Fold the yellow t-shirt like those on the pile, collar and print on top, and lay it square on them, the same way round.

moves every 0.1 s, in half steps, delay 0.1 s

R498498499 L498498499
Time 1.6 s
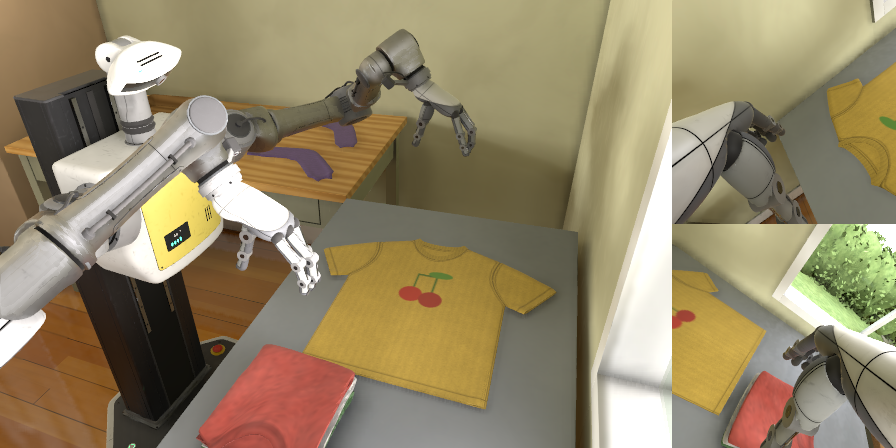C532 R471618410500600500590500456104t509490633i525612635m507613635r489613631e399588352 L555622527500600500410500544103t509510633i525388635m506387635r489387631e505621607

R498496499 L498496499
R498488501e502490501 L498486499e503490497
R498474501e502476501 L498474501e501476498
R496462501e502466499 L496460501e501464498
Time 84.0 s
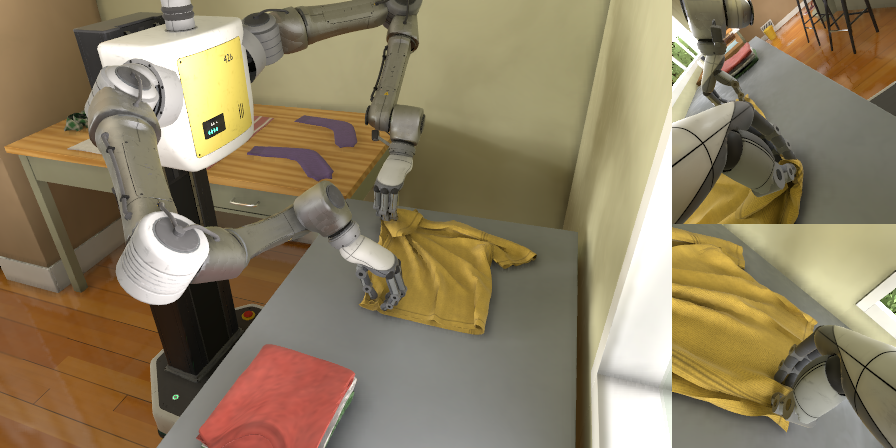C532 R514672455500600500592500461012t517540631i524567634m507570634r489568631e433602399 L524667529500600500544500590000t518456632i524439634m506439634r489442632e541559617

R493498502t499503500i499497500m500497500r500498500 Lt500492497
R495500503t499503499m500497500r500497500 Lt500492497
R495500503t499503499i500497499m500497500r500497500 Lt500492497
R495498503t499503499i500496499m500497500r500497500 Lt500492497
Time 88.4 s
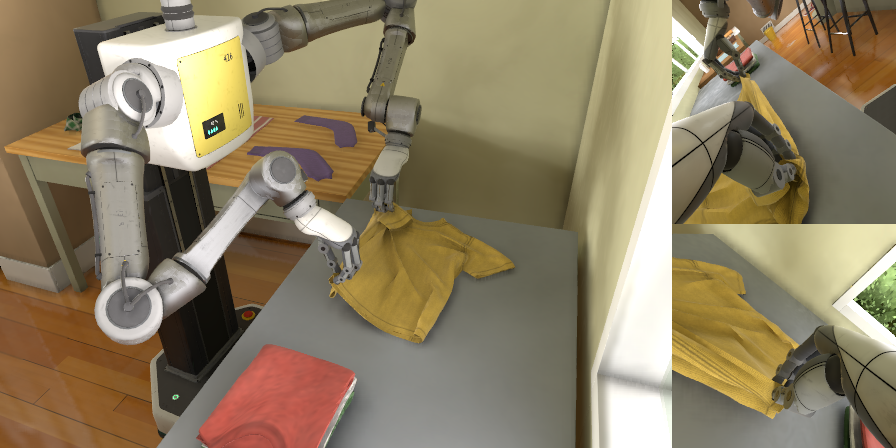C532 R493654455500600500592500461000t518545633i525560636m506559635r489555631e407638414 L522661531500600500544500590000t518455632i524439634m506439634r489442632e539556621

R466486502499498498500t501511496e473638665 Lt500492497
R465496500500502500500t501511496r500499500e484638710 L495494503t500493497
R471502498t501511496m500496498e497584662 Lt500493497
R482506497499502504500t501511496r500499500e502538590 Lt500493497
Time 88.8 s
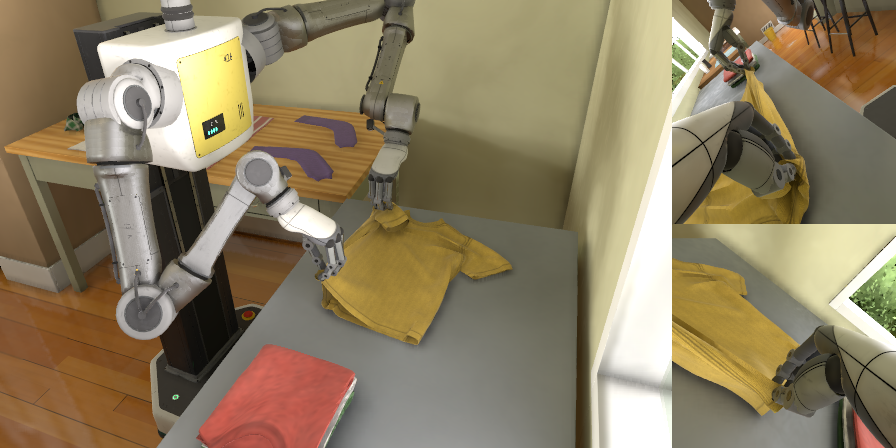C532 R486652455501600501592499461000t518545633i525560636m507559635r489554632e402659440 L521660532500600500544500590000t518455632i524439634m506438634r489442632e539555622

Rt501511496e507512533 L496500499t500493497
R497500497498500501500t501511496 L496498499t500493498
Rt501511496 Lt500493498
Rt501511496 Lt500493498
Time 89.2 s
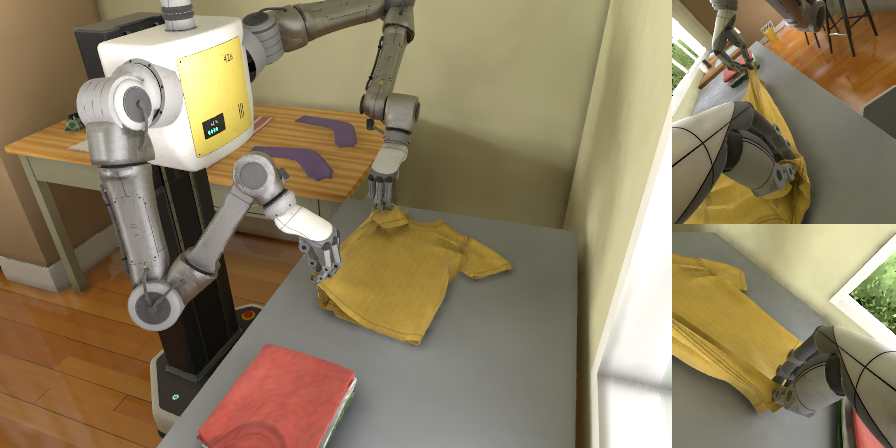C532 R485653455500600500592500461000t518545633i525560636m507559635r489553632e402664452 L521660532500600500544500590000t518455632i524439634m506438634r489442632e539555622

Rt501511496 Lt500493497
Rt501511496 Lt500493497r500501500
Rt501511496 Lt500493497
Rt501511496 L498498499t500493497
R501494498t501511496 L500496500t500493498
R506488495t501511496 L503490497t500493498
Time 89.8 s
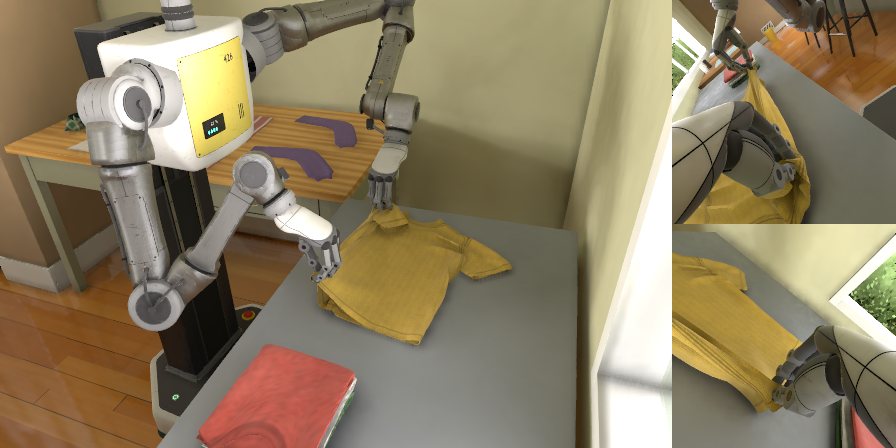C532 R485653455500600500592500461000t518545633i525560636m507559635r489553632e402664452 L521660532500600500544500590000t518455632i524439634m506438634r489442632e539555622

R511482493t501511496 L508480494t500493498
R517474491t501511496 L513470491t500493497m500504499
R522468488t501511496 L517464491t500493497e498454479
R525464487t501511496e546478464 L520462489t500493497e498458480
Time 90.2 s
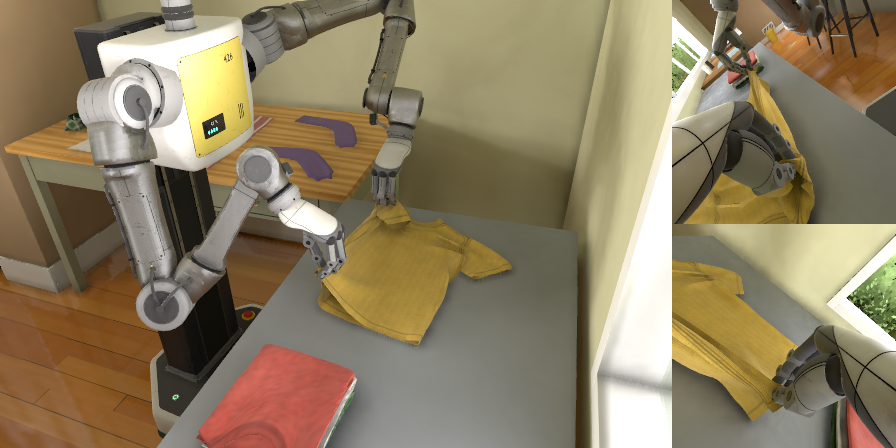C532 R488649453500600500592500461000t518545633i525560636m507559635r489553631e407663451 L523655530500600499544501590000t518455632i524439635m506438635r489443632e539550620

R525464487t501511496e538460428 L520460489t500493497e497470491
R525462487t501511496e532448407 L521458487t500493497e496482499
R525462487t501511496e530444413 L520458489t500493497
R525462487t501511496e532446428 L520456489t500493498
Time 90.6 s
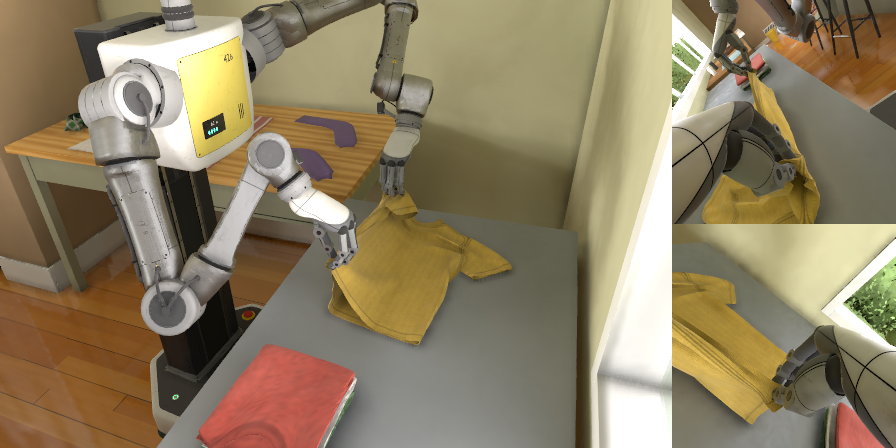C532 R494642451500600500592500461000t518545633i525560636m507559635r489553631e415656438 L528647528500600500544500590000t518455632i524439634m506438635r489443632e537544618

R525462487t501511496e531450440 L520458489t500493498
R525462487t501511496e532454451 L520458489t500492498
R525462487t501511496e532456457 L520458489t500492497i499506498
R525462487t501511496e530458463 L522458490t500492497
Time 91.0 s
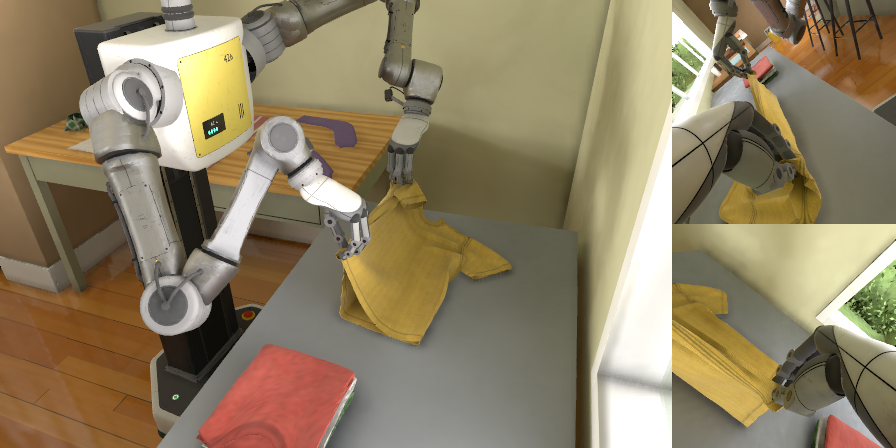C532 R499635448500600500592500461000t518545633i525560636m507559635r489553631e422646426 L532640526500600500544500590000t518455632i524439635m506438635r489443632e536541620

R525462487t501511496e530458469 L520460489t500492497i499507498r500501500
R522466488t501511496e526464476 L520464489t500492497
R519472491t501511496e522470482 L515468492t500492497
R512478493t501511496e513476483 L510476495t500492497m500504499
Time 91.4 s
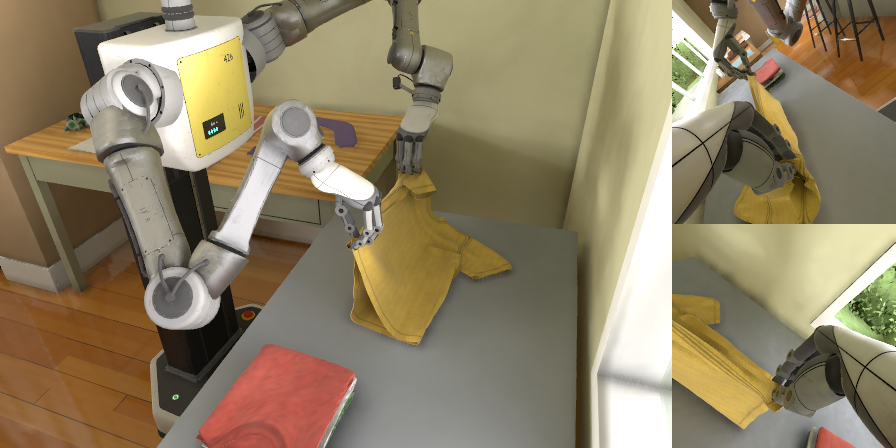C532 R504628445500600500592500461000t518545633i525560636m507559635r489553631e428638419 L537632523500600500544500590000t518455633i524439635m506438635r489443632e536540620

R507486496t501511496e506478481 L505486497t500492497
Rt501511496e498486485 L501494498t500492497
Rt501511496 Lt500491497i499507498m500504498
Rt501511496 Lt500491497
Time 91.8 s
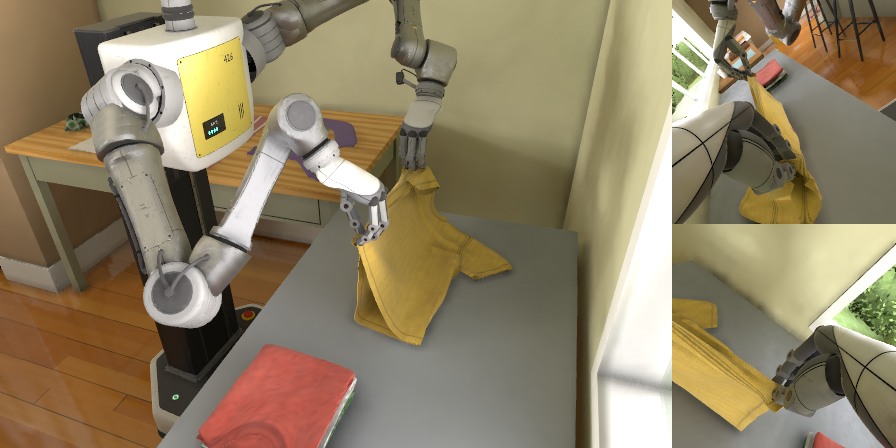C532 R506625445500600500592500461000t518545633i525560636m507559635r489553631e430633416 L539629522500600500544500590000t518455633i524439635m506439635r489444632e535539620

Rt501511496 Lt500491497r500501500
Rt501511496 Lt500491496i499508497m500505498
Rt501511496 Lt500491496
Rt501511496 Lt500491496
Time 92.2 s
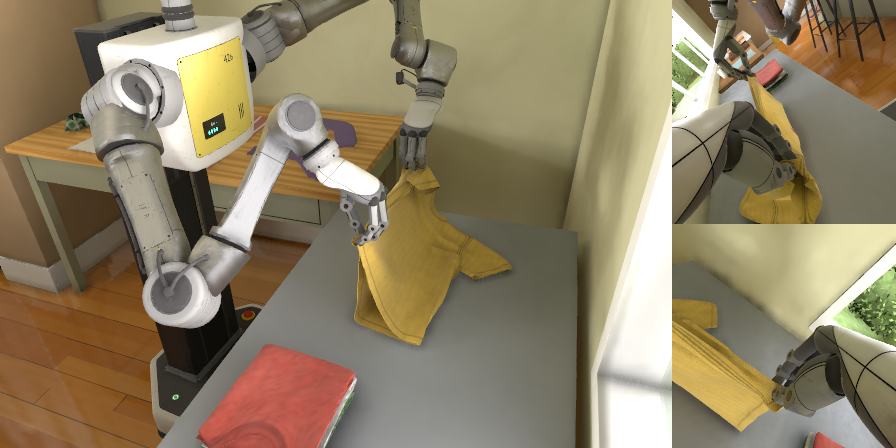C532 R506625445500600500592500461000t518545633i525560636m507559635r489553631e429633416 L539629522500600500544500590000t518455633i525440635m506439635r489444632e535539620

Rt501511496e497496495 Lt500490497
R496500501t501511496e493490488 L497500503t500490497
R491506503t501511496e486488483 L493506504t500490497
R486512506t501511496e480492483 L488512507t500490496
R481520509t501511496e470494481 L481520509t500490496
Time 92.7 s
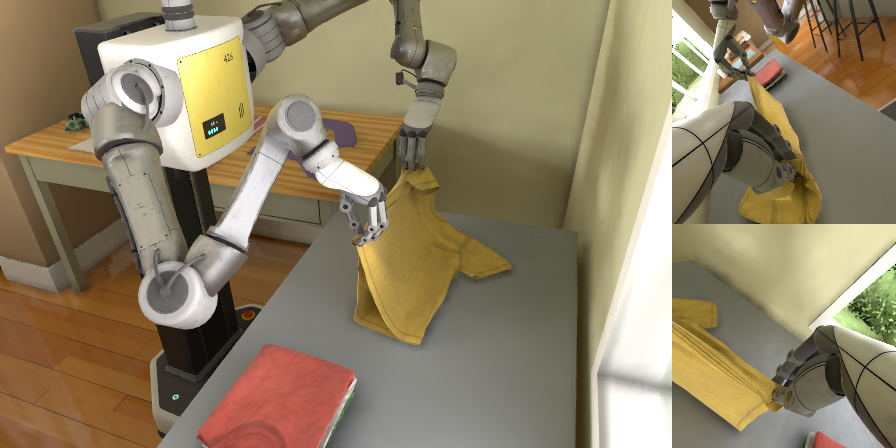C532 R506626444500600500592500461000t518545633i525560636m507559635r489553631e428632414 L538629522500600500544500590000t518455633i525440635m507439635r489444632e535539620

R474528511t501511496e463492476 L476526510t500490496
R469536512t501511496e460500482 L473534513t500490496
R467540513t501511496e458512494 L471536512t500490496
R468540515t501511496 L469538514t500490496
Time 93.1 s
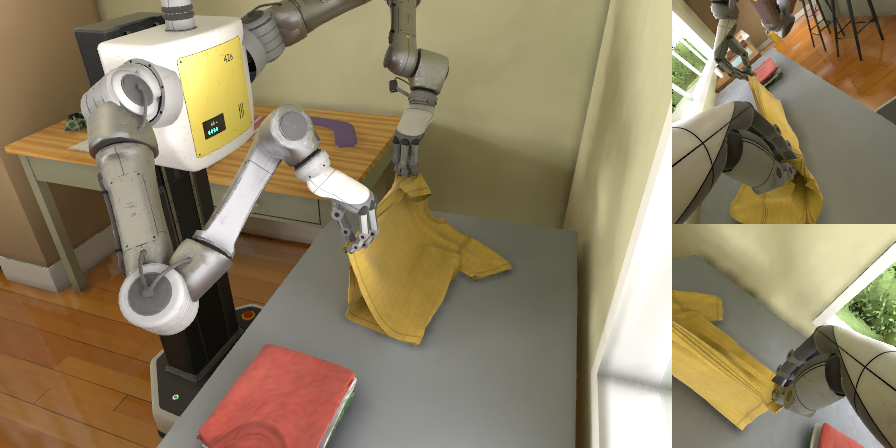C532 R502630446500600500592500461000t518545633i525560636m507559635r489553631e421631410 L535634524500600500544500590000t518455633i525440635m507439635r489444632e536540620

R466540515t501511496 L469538514t500490496
R468540515t501511496e463562545 L470538516t500490496
R467540513t501511496e467598588 L471538514t500490496
R469540514t501511496e468604607 L471538514t500490496
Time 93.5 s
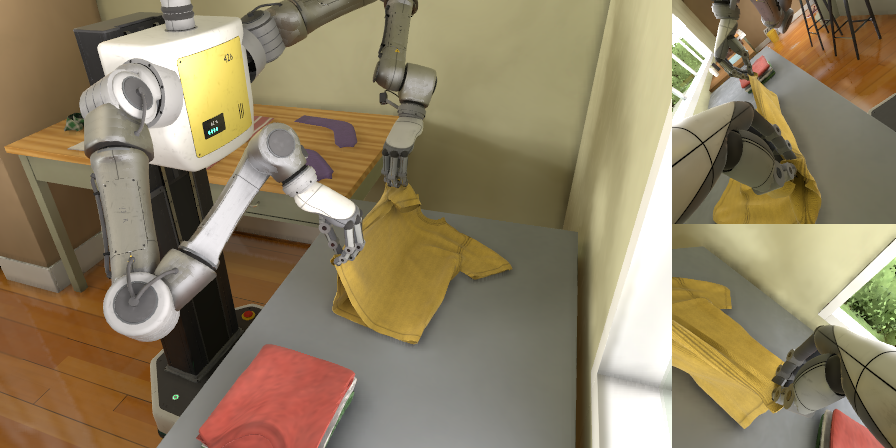C532 R495640450500600500592500461000t518545633i525560636m507559635r489553631e413638414 L528643527500600500544500590000t518455633i525440635m507439635r489444632e536541620

R469538512t501511496e468582599 L473536515t500490496
R474530511t501511496e472558577 L476528511t500490496e505526506
R479524508t501511496e477538556 L479522508t500490496e504534514
R486514506t501511496e486522533 L486514506t500490496
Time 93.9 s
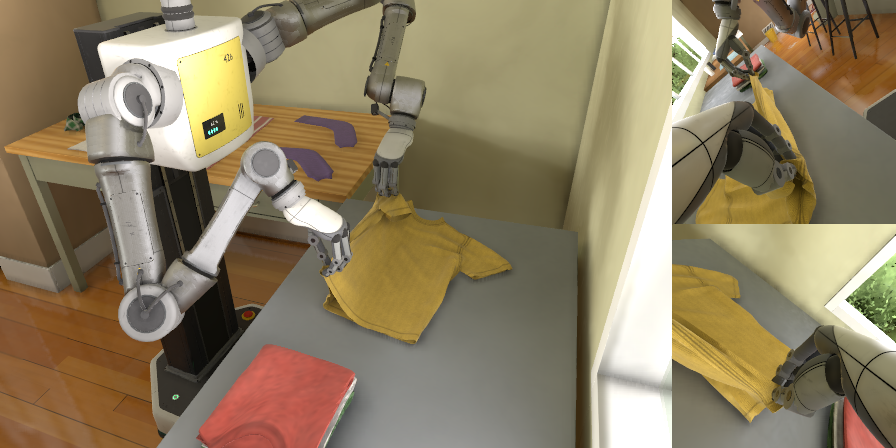C532 R490648452500600500592500461000t518545633i525560636m507559635r489553631e406655434 L523650530500600500544500590000t518455633i525440635m507439635r489444632e537544619

R493508502t501511496e493510517 L493508504t500490496
Rt501511496 L498504501t500490496
R503502497t501511496 L501500498t500490496
R510504495t501511496 L508502494t500490496
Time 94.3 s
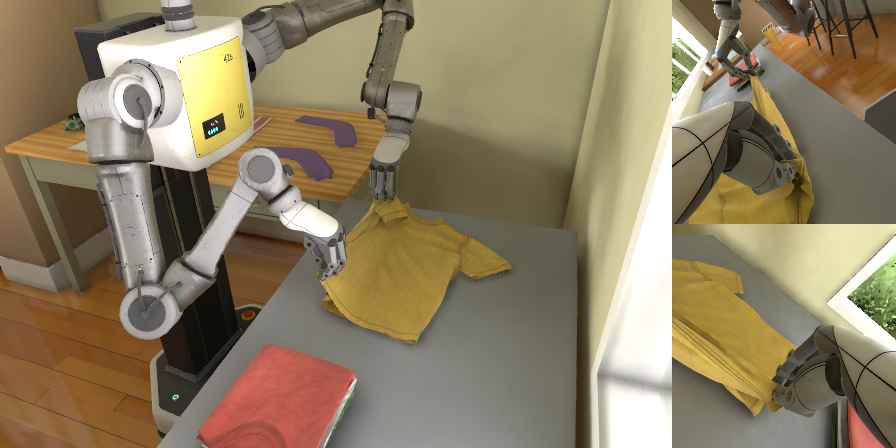C532 R488650453500600500592500461000t518545633i525560636m507559635r489553631e404658439 L522653530500600500544500590000t518455633i525440635m507439635r489444632e538548621

R520508489t501511496 L516506490t500490496
R527516485t501511496 L523514486t500490496
R532522483t501511496 L526518485t500490496
R532528483t501511496 L527522485t500490496
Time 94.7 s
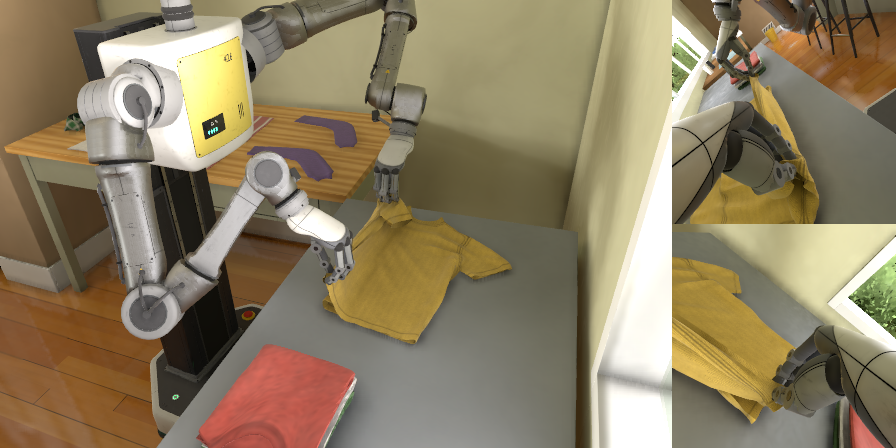C532 R491652452500600500592500461000t518545633i525560636m507559635r489553631e405658438 L524654529500600500544500590000t518455633i525440635m507439635r489444632e539548618

R531530482t501511496 L523524486t500490496
R527534485t501511496 L521528487t500490496
R525538487t501511496 L518530489t500490496
R520538489t501511496 L515532492t500490496e510524480
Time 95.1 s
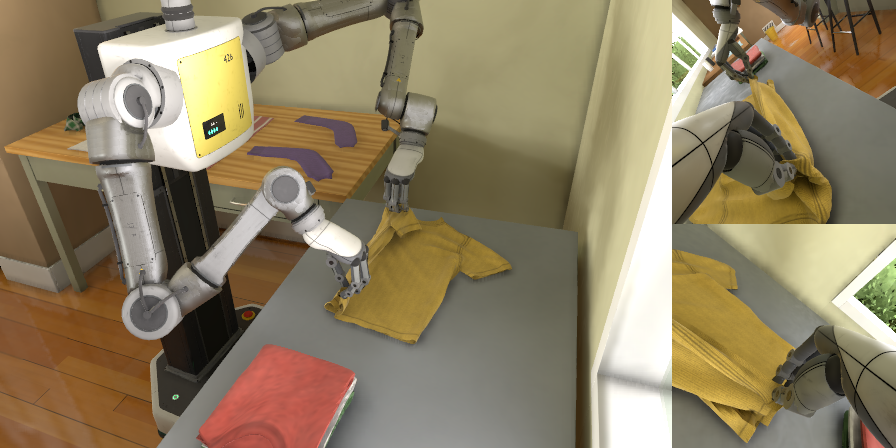C532 R499659448499600500592500461000t518545633i525560636m507559635r489553632e406658438 L531660525500600500544500590000t518455633i525440635m507439635r489444632e541552613

R516534490t501511496 L512528493t500490496
R508524494t501511496 L506520495t500490496
R503512497t501511496 L502510499t500490497
R500504500t501511496 L500502500t500490497
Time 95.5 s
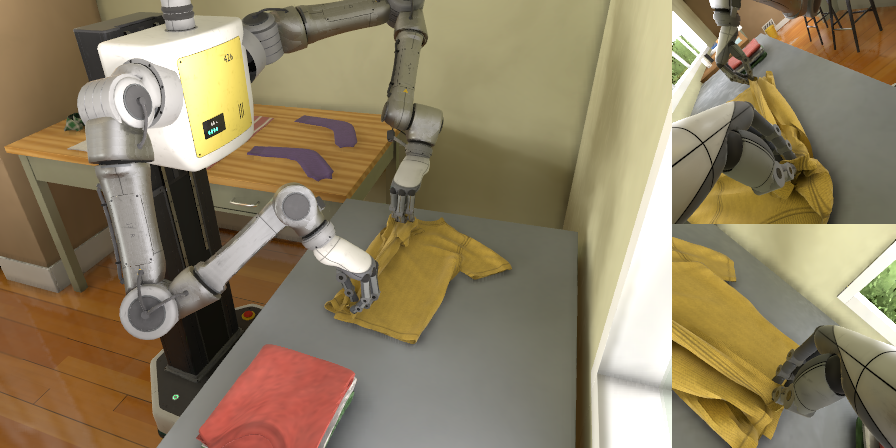C532 R502665446500600500592500461000t518545633i525560636m507559635r489553632e404658439 L533665524499600500544500590000t518455633i525440635m507439635r489444632e543557610

Rt501511496 Lt500490496
R498500499t501511496 Lt500490496
Rt501511496 Lt500490496
Rt501511496 Lt500490496
Rt501511496 Lt500490496
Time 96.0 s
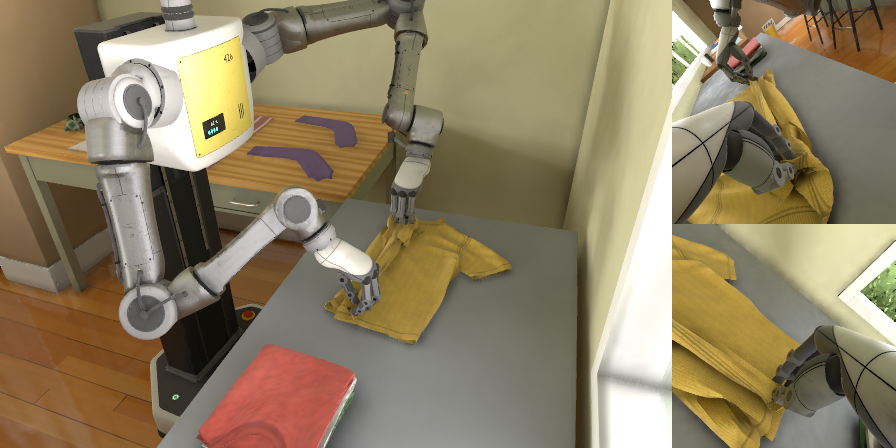C532 R503666445500600500592500461000t518545633i525560636m507559635r489553632e404658439 L534666524500600500544500590000t518455633i525440635m507439635r489444632e543557610

R500498500t501511496 L500498500t500490496
R503498497t501511496 L502498499t500490496 B498500500
R507498496t501511496 L506500495t500490496 B495500500
R510498495t501511496 L508500494t500490496 B493500500
R512496493t501511496 L510498495t500490496 B491500500
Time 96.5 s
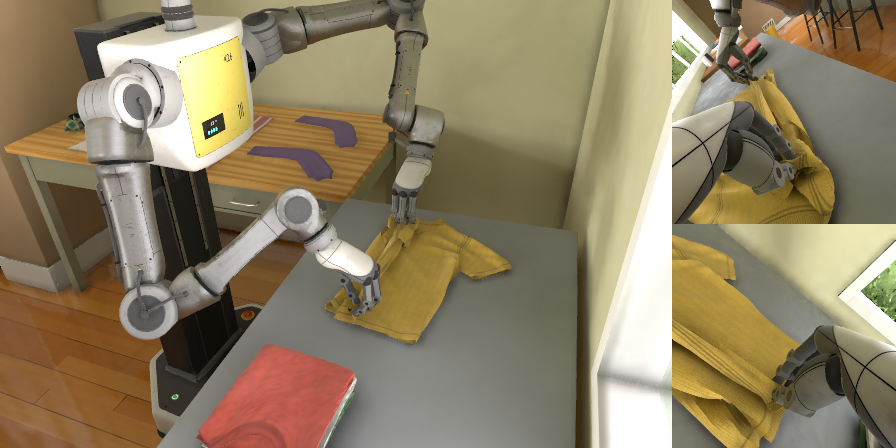C532 R503667445500600500592500461000t518545633i525560636m507559635r489553631e404658439 L534666523500600500544500590000t518455633i525440635m507439635r489444632e542558610

R517498491t501511496 L517498493t500490496 B490500500
R520500489t501511496 L519498491t500490496 B488500500
R522498490t501511496 L522498490t500490496 B487500500
R524498489t501511496 L524498489t500490496 B485500500
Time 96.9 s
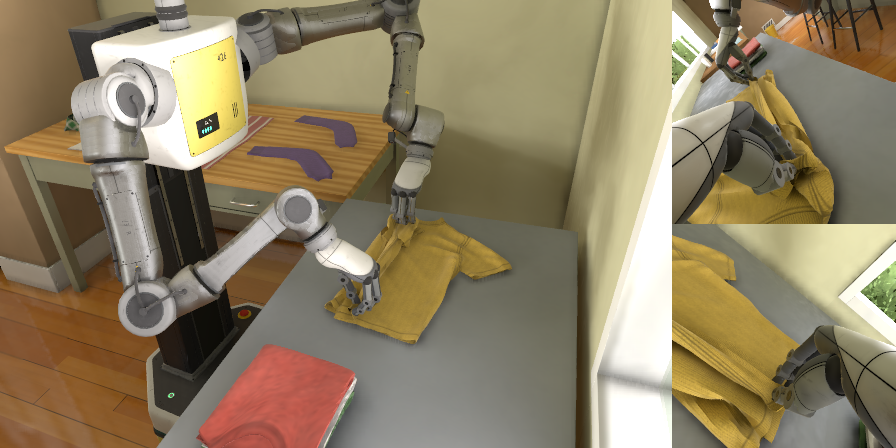C532 R503666445500600500592500461000t518545633i525560636m507559635r489553631e403657440 L534666523500600500544500590000t518455633i525440635m507439635r489444632e539560612

R525496487t501511496 L527498487t500490496 B484500500
R526498485t501511496 L527498487t500490496 B483500500
R527498485t501511496 L527498487t500490496 B483500501
R529498486t501511496 L529498486t500490496e506514481 B483500501
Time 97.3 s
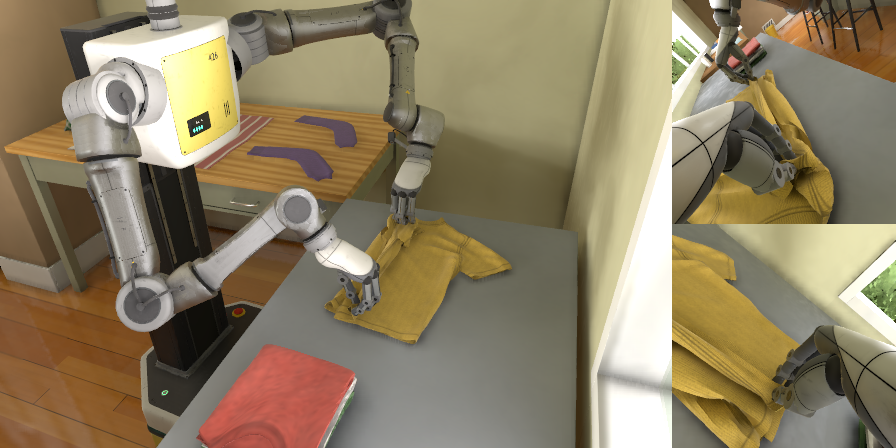C532 R503666445500600500592500461000t518545633i525560636m507559635r489553631e402656442 L534667523500600500544500590000t518455633i525440635m507439635r489444632e533564614

R529498486t501511496 L529498486t500490496 B484500500
R527498485t501511496 L529498486t500490496 B484500500
R525500487t501511496 L527500487t500490496 B484500500
R524498489t501511496 L524498489t500490496 B485500500
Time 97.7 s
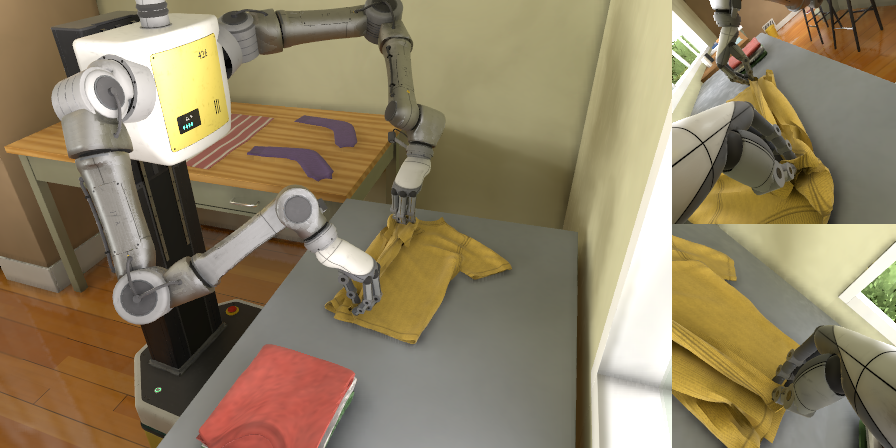C532 R503666445500600500592500461000t518545633i525560636m507559635r489553632e401653444 L534666523500600500544500590000t518455633i525440635m507439635r489444632e528567614

R522498490t501511496 L521498492t500490496 B486500500
R520498489t501511496 L519498491t500490496 B488500500
R518498489t501511496 L517498491t500490496 B489500500
R515498492t501511496 L515498492t500490496 B491500500
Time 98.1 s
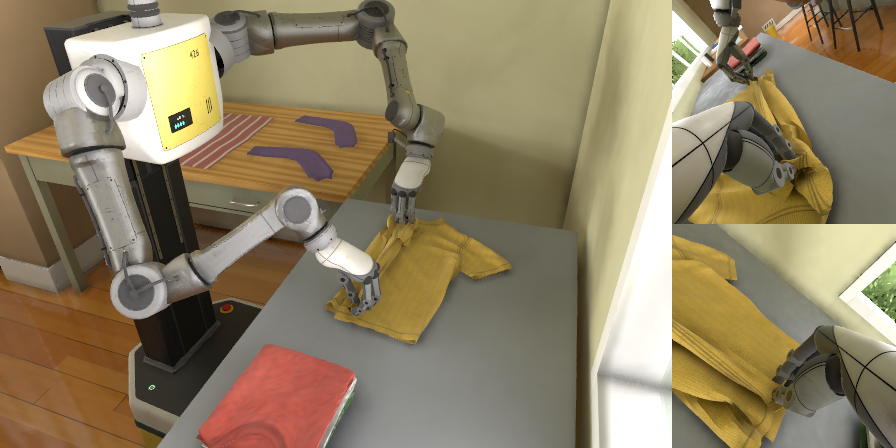C532 R503666446500600500592500461000t518545633i525560636m507559635r489553632e400652446 L534666524500600500544500590000t518455633i525440635m507439635r489444632e523569615

R510498495t501511496 L512498495t500490496 B493500500
R507496496t501511496 L507498498t500490497 B495500500
Rt501511496 L502498499t500490497 B497500500
Rt501511496 Lt501490496
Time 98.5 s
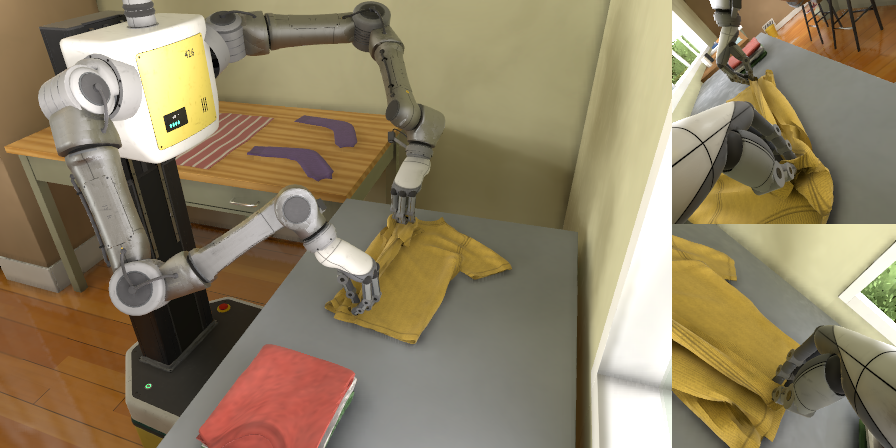C532 R503666446500600500592500461000t518545633i525560636m507559635r489553631e399651447 L534666524500600500544500590000t518455633i525440635m507440635r489444632e520571615

Rt501511496 L500498500t500490496
Rt501511496 Lt500490496r500501500
Rt501511496 Lt500490496
Rt501511496 Lt500490496
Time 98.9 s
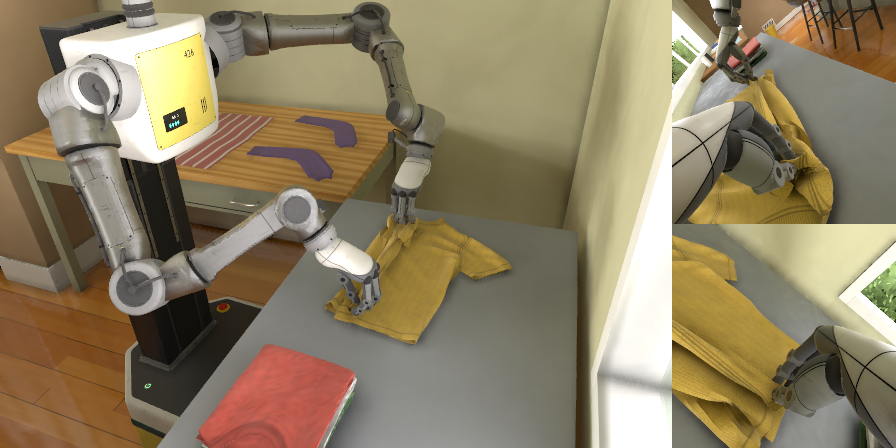C532 R503666446500600500592500461000t518545633i525560636m507559635r489553631e399651447 L534666524500600500544500590000t518455633i525440635m507440635r489445632e520571615

Rt501511496 Lt500490496
Rt501511496 Lt500490496
Rt501511496 Lt500490496
Rt501511496 Lt500490496
Rt501511496 Lt500490496
Rt501511496 Lt500490496
R498496501t501511496 L498496501t500490496
R498494501t501511496 L498494501t500490496
R498484501t501511496 L496486501t500490496
R496474501t501511496 L495476503t500490496
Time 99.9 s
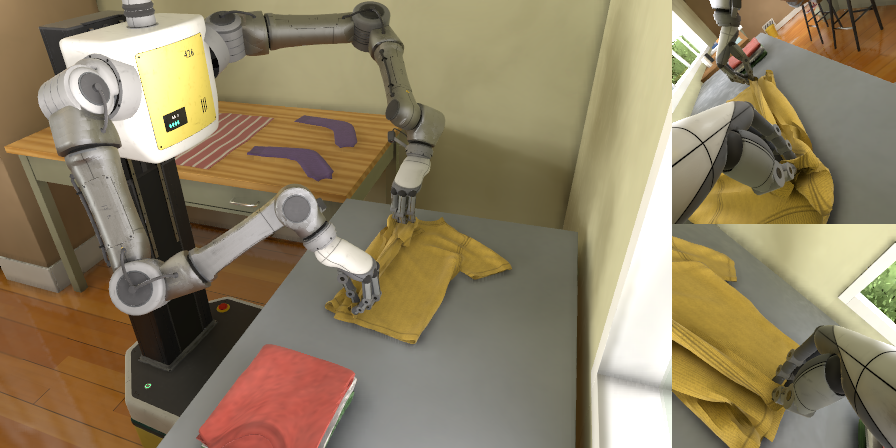C532 R503666446500600500592500461000t518545633i525560636m507559635r489553631e399651447 L534666524500600500544500590000t518455633i525440635m507440635r489445632e520571615

R492462500t501511496 L493464504t500490496
R489452503t501511496 L490454505t500490496
R486446504t501511496 L483448507t500490496
R484444506t501511496 L480448511t500490496e496466513
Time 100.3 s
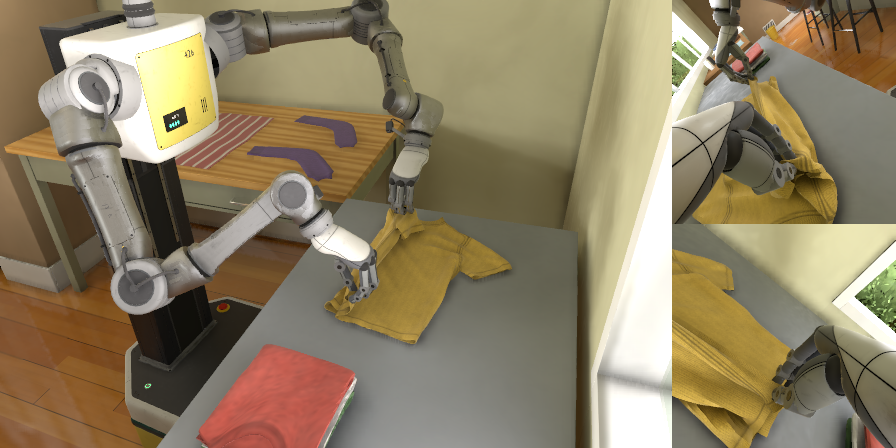C532 R502658446500600500592500461000t518545633i525560636m507559635r489553631e401649446 L532658524500600500544500590000t518455633i525440635m507440635r489445632e520566617

R479448508t501511496 L478452510t500490496e493462515
R476456510t501511496 L476460511t500490496
R474464509t501511496 L473470513t500490496
R474472509t501511496 L473478513t500490496
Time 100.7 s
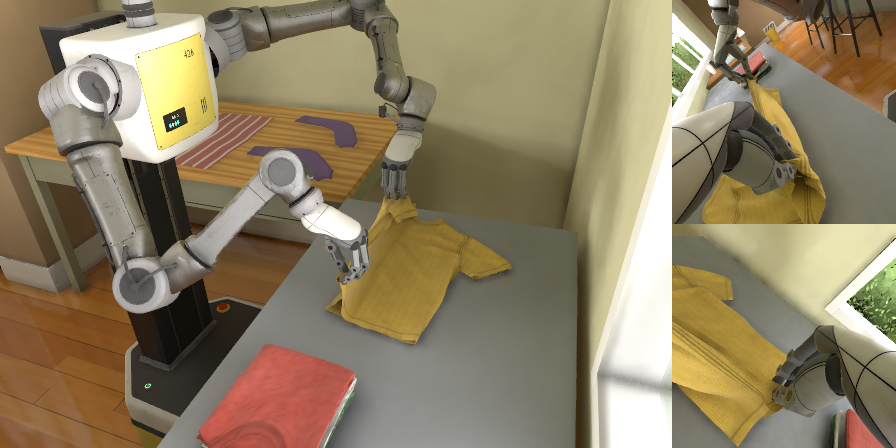C532 R498648448500600500592500461000t518545633i525560636m507559635r489553631e403648444 L528649527500600500544500590000t518455633i525440635m507440635r489445632e518559621

R472484510t501511496 L469490514t500490496
R469494512t501511496 L466500515t500490496
R464502514t501511496 L459508517t500490496
R459508517t501511496 L457512518t500490496e496490507
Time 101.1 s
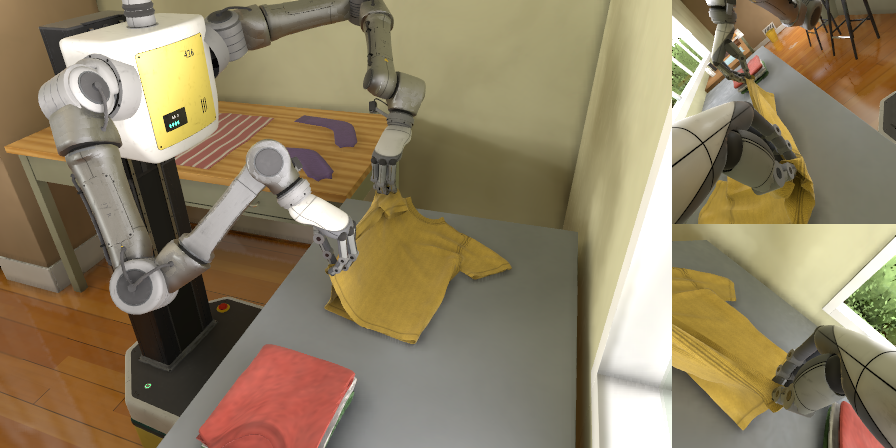C532 R493645450500600500592500461000t518545633i525560636m507559635r489553631e401648444 L523648529500600500544500590000t518455633i525440635m507440635r489445632e517555625

R455514518t501511496 L455516518t500490496
R452520519t501511496 L455518518t500490496
R454520520t501511496 L455520518t500490496
R457520518t501511496 L459522517t500490496
